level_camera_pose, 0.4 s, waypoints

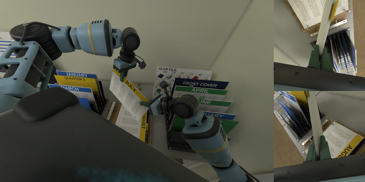R 32 396 309, -69 54 49, 66 17 73, 6. L -77 331 424, -25 97 1, -67 -16 -73, 5. Base. Head 30 45. Camera 681, 0 71 71, 100 0 0
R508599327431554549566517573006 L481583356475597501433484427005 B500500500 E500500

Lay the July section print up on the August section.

R508599327431554549566517573000 L481583356476597501434484427000
